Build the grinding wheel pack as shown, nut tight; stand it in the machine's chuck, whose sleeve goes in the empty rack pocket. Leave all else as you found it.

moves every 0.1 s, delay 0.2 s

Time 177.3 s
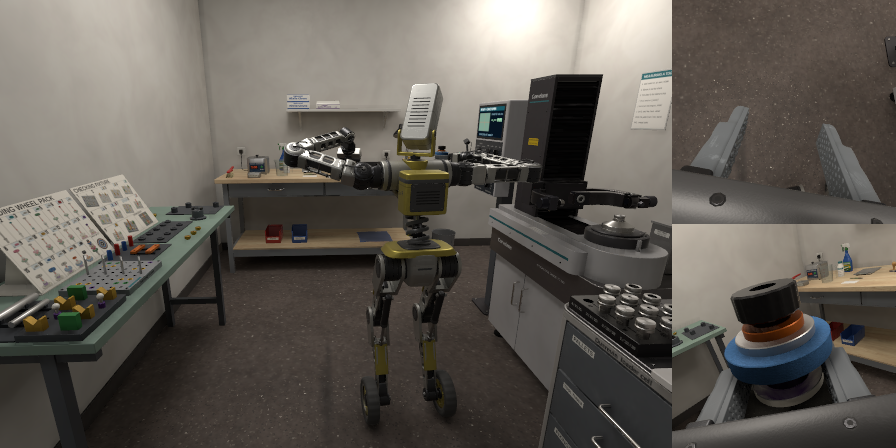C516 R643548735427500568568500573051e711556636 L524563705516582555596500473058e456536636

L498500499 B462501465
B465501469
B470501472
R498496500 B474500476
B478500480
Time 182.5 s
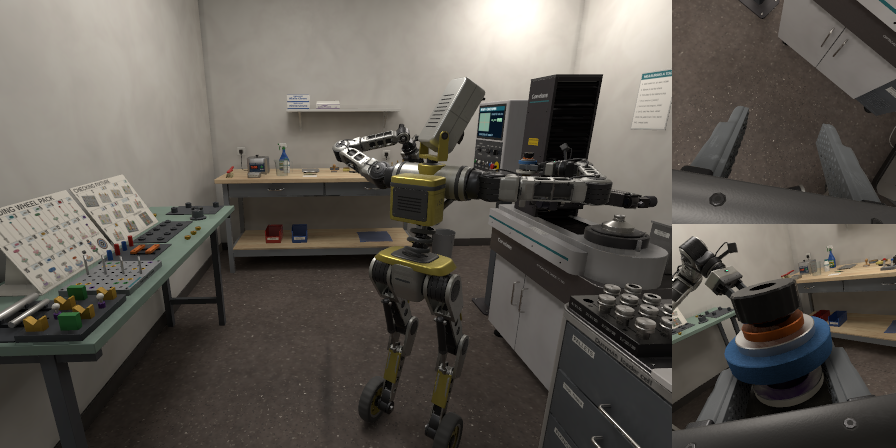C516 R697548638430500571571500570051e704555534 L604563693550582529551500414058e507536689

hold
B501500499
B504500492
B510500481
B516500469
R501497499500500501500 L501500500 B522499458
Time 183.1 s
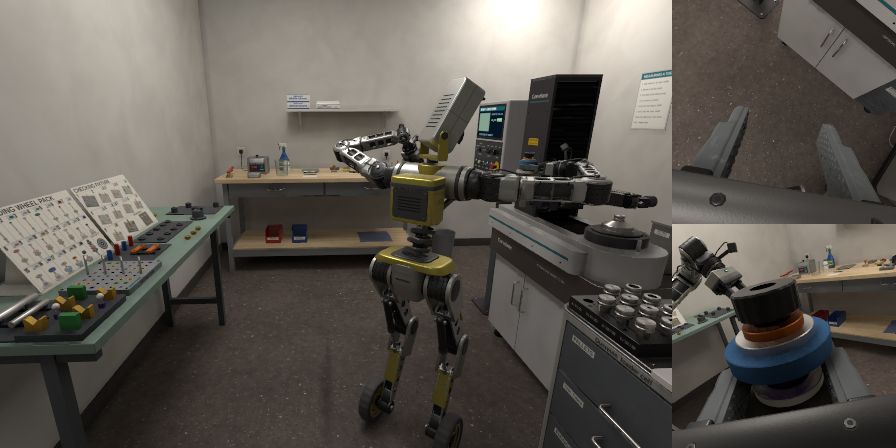C516 R698548637431500572572499569051e703555532 L606563694550582528549500413058e511536692

B528498448
B533498439
B536498432
L500500500 B538498427
R499496499 B540497423
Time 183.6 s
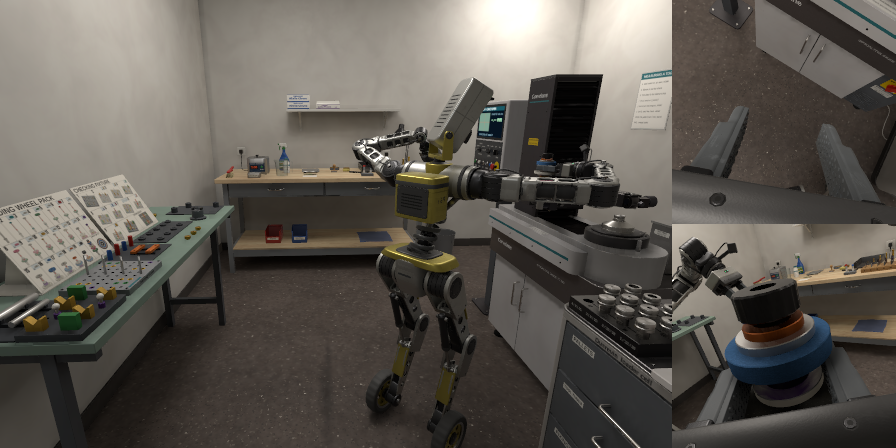C516 R716548624445500584584500555051e701555520 L636563697554582519533500405058e545536715

B542497421
B542497421
B541497423
B538497426
B535498432
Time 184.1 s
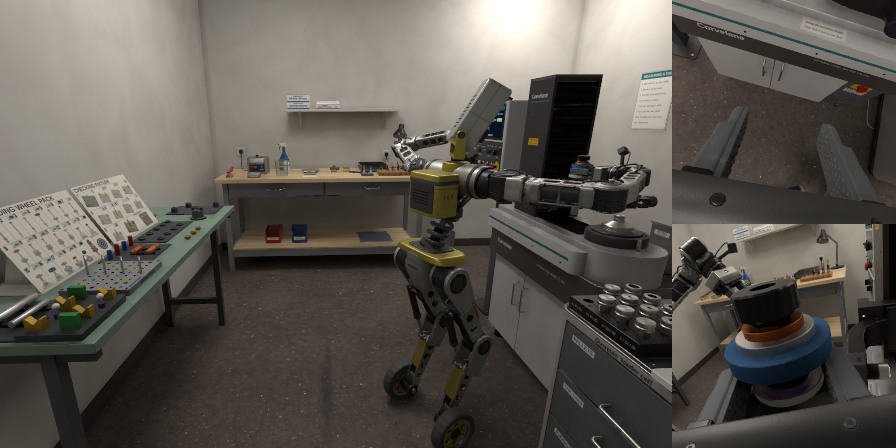C516 R738548599472500596596500528051e694555503 L682563693557582502504500400058e601536736

B532498439
B528498448
B522499458
B516500469
R497495502 L497499501 B510500480
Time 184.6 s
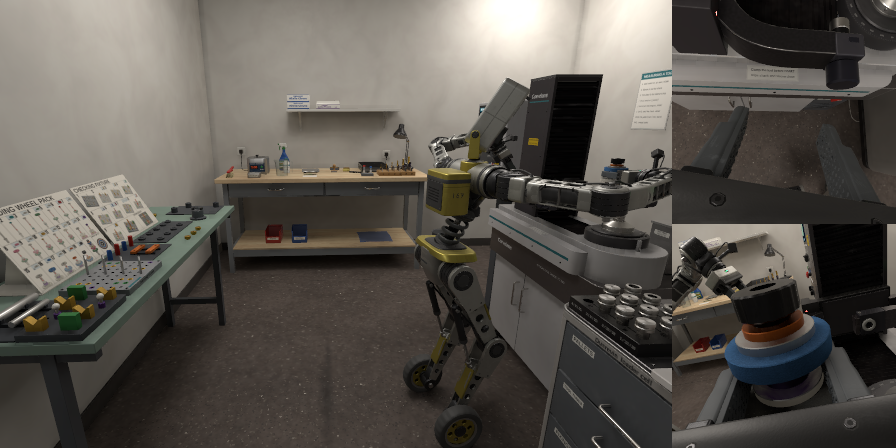C516 R750548574495500600600500505051e685555493 L718563678556582489480500402058e644536739

hold
R499496502 L497499501
L497499501
hold
hold
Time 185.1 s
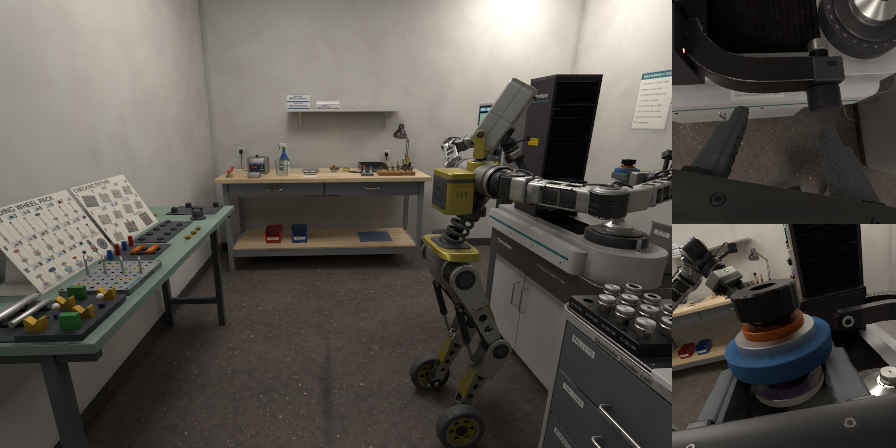C516 R751548570499500600600500501051e684555491 L722563675556582487477500403058e650536739

hold
hold
hold
R499497500 L507500494
L516500486
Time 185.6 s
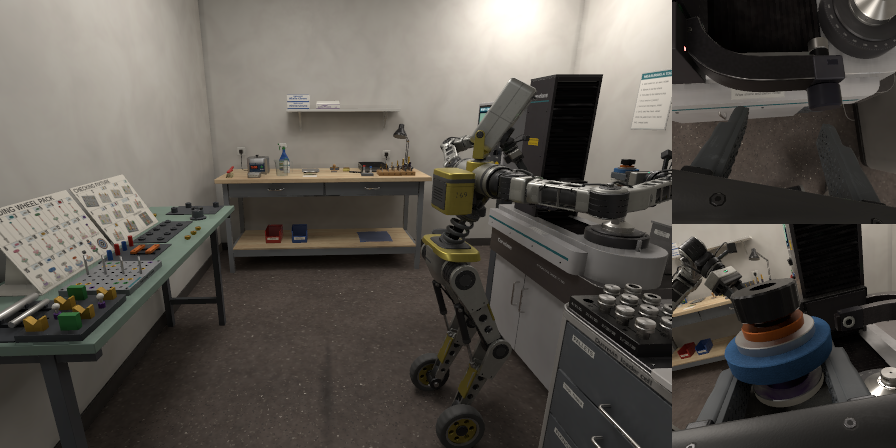C516 R751548571499500600600500501051e684555491 L723563675556582487477500403058e650536739

L527500476500501500500
L535501469500502500500
L540505465
R499496501 L540509464500501499500e543482470
L540512464500502499500e541487469
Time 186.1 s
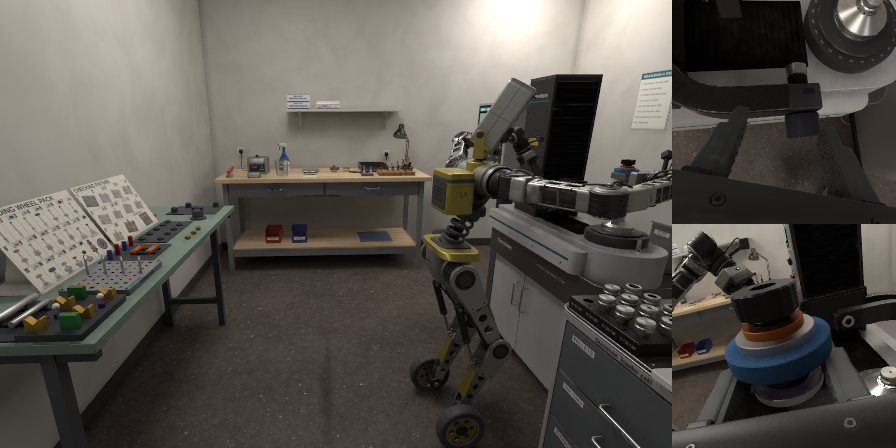C516 R751549570499500600600500501051e684556491 L740564660555582486475500403058e668526730

L540514465e540493468
L540515465499501499500e539499466
L540515465499501499500e536502464
L540515465500502499500
L540515466500502499500
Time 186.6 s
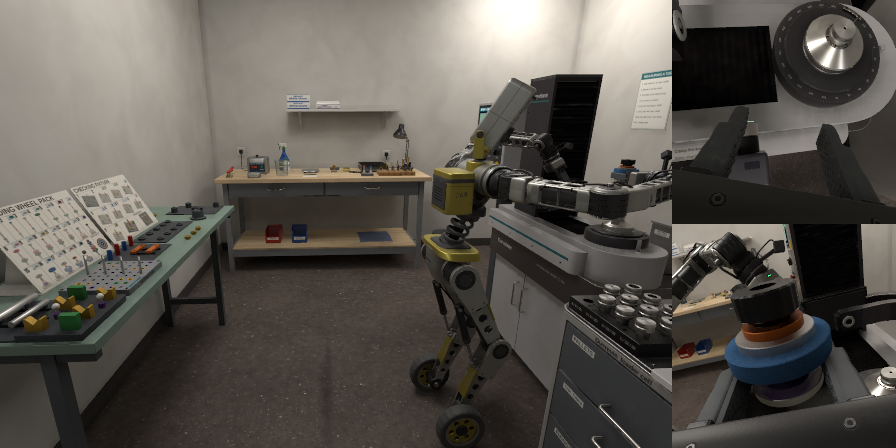C516 R751549571499500600600500501051e684556491 L761573641555582484472500404058e689523712

L540515466
L540514465499501499500
L540514465500502499500
L540514466
L536513469500501499500
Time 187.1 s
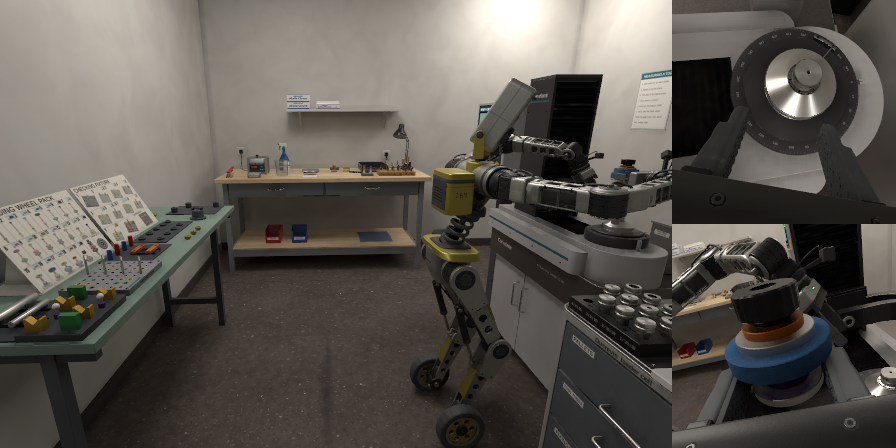C516 R751548571499500600600500501051e684556491 L783581622554582483470500405058e705530689

L530511474499501499500
L519506484
L509502493
hold
hold
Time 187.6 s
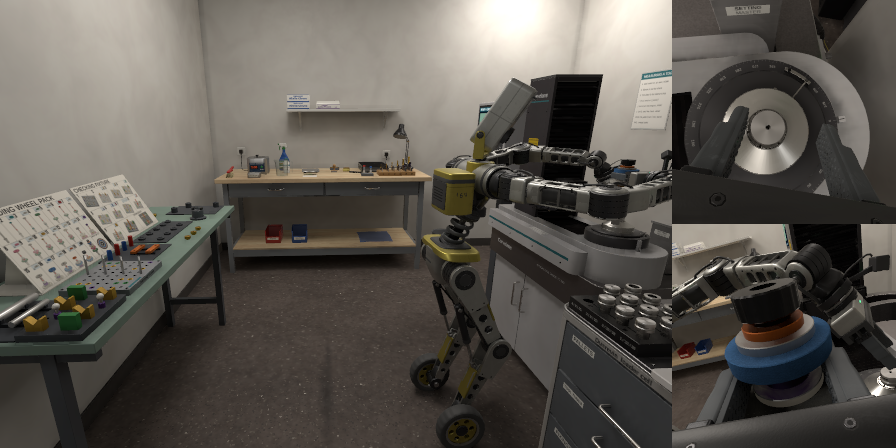C516 R751548571499500600600500501051e684556491 L794585612554582482469500405058e711539671

hold
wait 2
L499498501
hold
L498498501
hold
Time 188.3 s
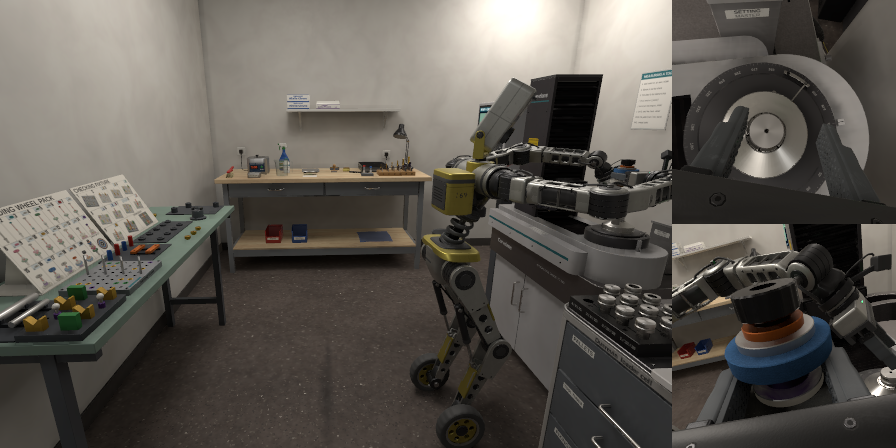C516 R751548571499500600600500501051e684556491 L794585612555582482469500405058e711539671

hold
L501505502
L502512504501501500500
L503520505
L503525506
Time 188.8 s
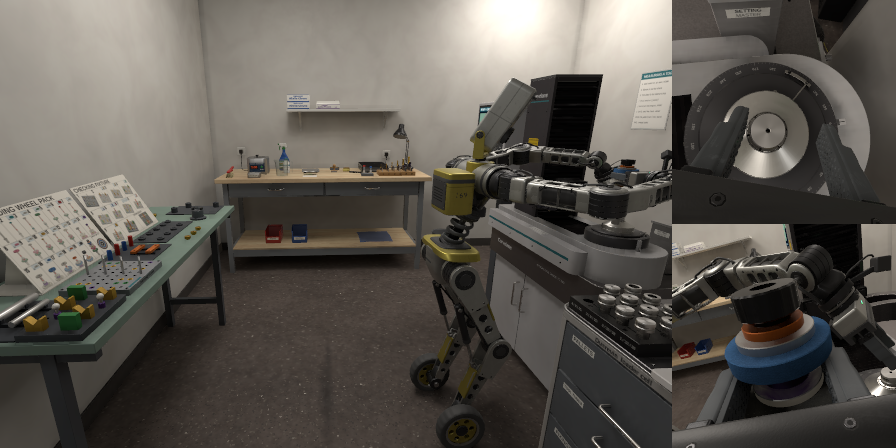C516 R751548571499500600600500501051e684556491 L795589613554582482468500405058e711540671

L502527505
L501523503
L500514501500500500500
L499506500
L498502500
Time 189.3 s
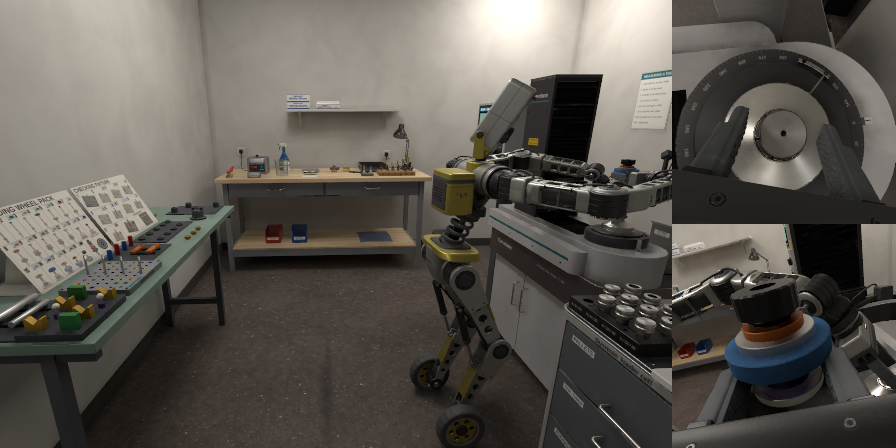C516 R751548571499500600600500501051e684556491 L796600615554582482468500405058e712546672

hold
hold
L500499500500500500460
L500499500500500500460
L499499500500500500460
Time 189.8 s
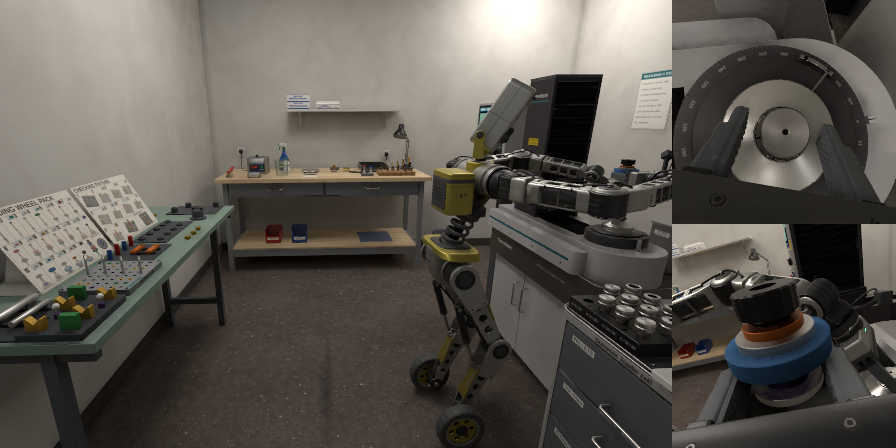C516 R751548571499500600600500501051e684556491 L796600615554582482468500405041e712546672

L499499501500500500490
L499499501500500500490
L499499501500500500490
L499498500
L499497500
L499495500
L499494500
L499494501
hold
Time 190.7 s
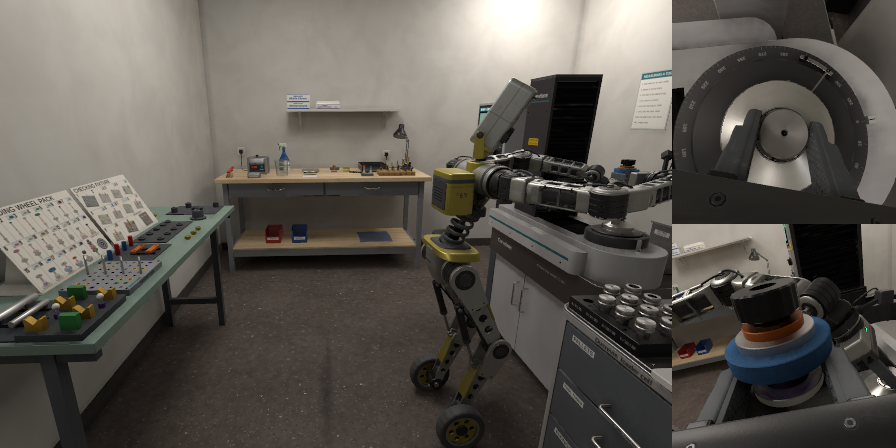C516 R751549571499500600600500501051e684556491 L796600615554582482468501405038e712546672

hold
hold
R503497507500501499500 L499491500
R509498516500502498500 L499484500
R516499527500503496500 L498474501
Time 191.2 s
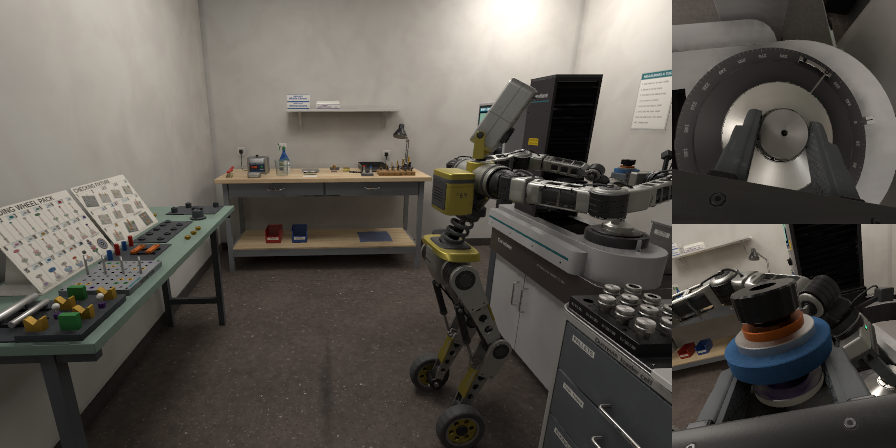C516 R752549571500501600600500500051e685556492 L796598615554582482468501405038e712546672

R522500534501505495500 L497467502
R524500538501505494500 L490464508
R524500539500505494500 L481465515500499500500e491473523
R524500540500506494500 L472466522
R525500540500506494500 L465467527500499500500
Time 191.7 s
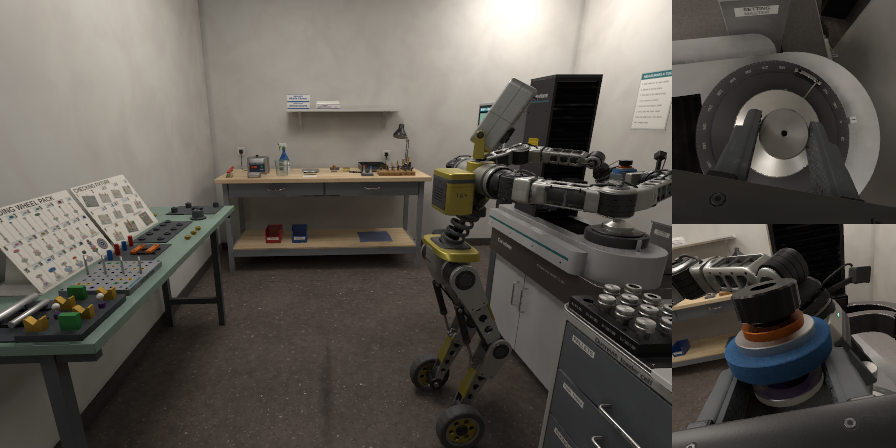C516 R764551589507501600599492493051e697557499 L792583618554582482468501405038e709536677

R525500539500506494500e525499524 L462468530500498500500
R525500539500505494500 L462468530
R525499538500505494500 L461469530500499500500
R524500538500506494500 L460472530500499500500
R522500534500506494500 L459480532500498500500
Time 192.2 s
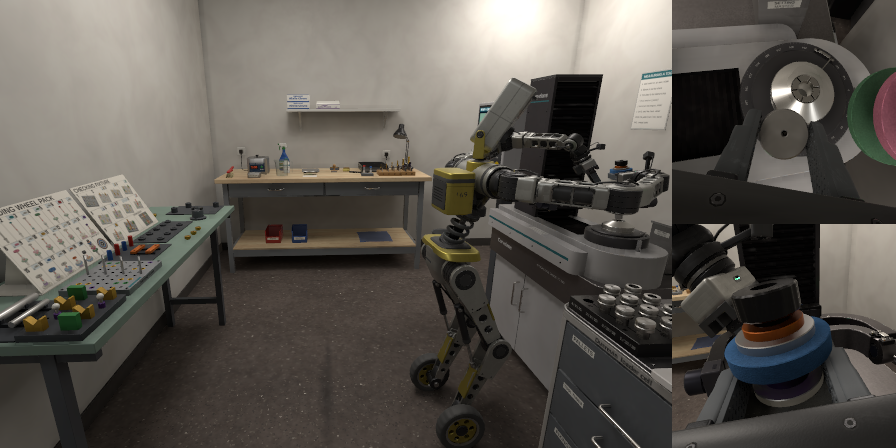C516 R779554610516501599597483484051e711557513 L774566633555582484471501404038e698523698

R517501529500504495500 L457489533
R511502518500503496500 L456497534500499501500
R504503508 L455501535500499501500
R500502501 L454503535500499500500e460507537
R499498499 L454504535500498500500
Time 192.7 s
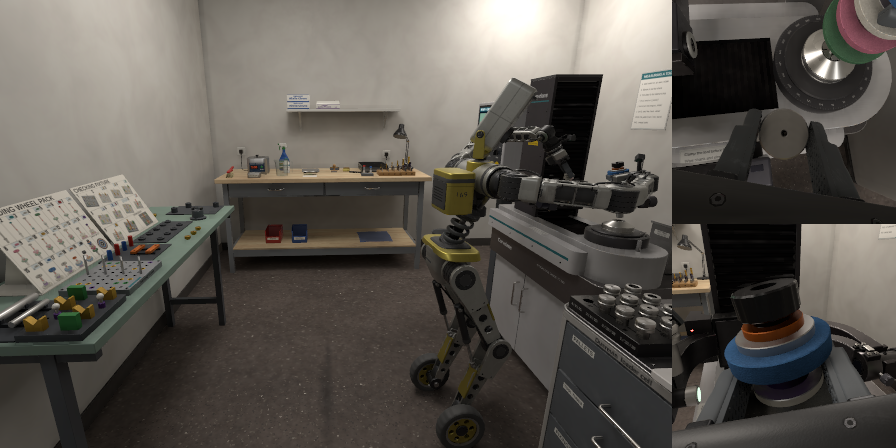C516 R787558622523501597595477478051e717560524 L752562651555582485473501404038e681522719

L454504536
R498495500501500498500 L455504535
R498495500 L458504533501499500500
L463503529501498500500
L474502519
